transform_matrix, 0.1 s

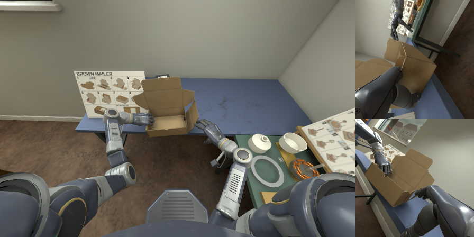R 434 -126 870, 51 32 -80, 67 43 60, 96, tips 15 -12 123, 21 104 125, 4 104 125, -12 106 121, -28 104 102. L 547 181 801, 48 -24 -85, 13 97 -21, 4, tips 16 -36 124, 21 -56 123, 4 -54 126, -12 -54 121, -27 -57 108. Base. Head 0 53. Camera 102 1 1433, 61 0 -79, 0 -100 0
right matrix: -0.539 0.673 0.507 0.434 0.842 0.434 0.319 -0.126 -0.005 0.599 -0.801 0.870; gripper: 0.096; thumb: 0.015 -0.012 0.123; index: 0.021 0.104 0.125; middle: 0.004 0.104 0.125; ring: -0.012 0.106 0.121; little: -0.028 0.104 0.102
left matrix: -0.870 0.126 0.477 0.547 0.008 0.970 -0.241 0.181 -0.493 -0.206 -0.845 0.801; gripper: 0.004; thumb: 0.016 -0.036 0.124; index: 0.021 -0.056 0.123; middle: 0.004 -0.054 0.126; ring: -0.012 -0.054 0.121; little: -0.027 -0.057 0.108
base: 0.000 0.000 0.000
head: 0.001 0.918

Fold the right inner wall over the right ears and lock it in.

right matrix: -0.664 0.621 0.417 0.450 0.748 0.551 0.370 -0.104 0.000 0.557 -0.830 0.881; gripper: 0.093; thumb: 0.015 -0.006 0.125; index: 0.021 0.100 0.126; middle: 0.004 0.101 0.125; ring: -0.012 0.102 0.121; little: -0.028 0.102 0.104
left matrix: -0.855 0.141 0.499 0.544 0.017 0.969 -0.245 0.176 -0.518 -0.201 -0.832 0.785; gripper: 0.000; thumb: 0.020 -0.068 0.107; index: 0.020 -0.045 0.119; middle: 0.004 -0.044 0.121; ring: -0.011 -0.051 0.120; little: -0.028 -0.056 0.109
